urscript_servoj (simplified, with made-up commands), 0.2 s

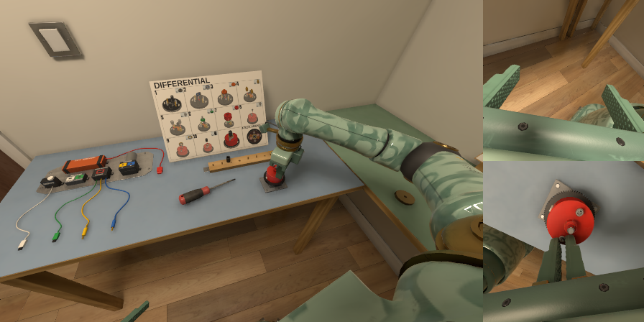R joints 55 59 -48 112 113 -122 -126, 449 -321 881, 1 1 -100, 52 -85 -1, 8. L joints -16 44 -31 113 81 -19 126, 290 134 698, 45 -73 -52, -82 -57 9, 110. Torso joints 286. Base. Camera 160 -37 1323, 63 -32 -71, -45 -89 0
right: servoj([0.9522, 1.0333, -0.8332, 1.9566, 1.9722, -2.1301, -2.2008])
right: rq_move(237)
left: servoj([-0.2825, 0.7750, -0.5480, 1.9751, 1.4215, -0.3314, 2.2060])
left: rq_move(0)
set_torso([0.286])
set_base([0.000, 0.000, 0.0000])

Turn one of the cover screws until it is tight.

right: servoj([0.9848, 1.0470, -0.8785, 1.9659, 1.9664, -2.0994, -1.9142])
right: rq_move(239)
set_base([0.000, 0.000, -0.0001])
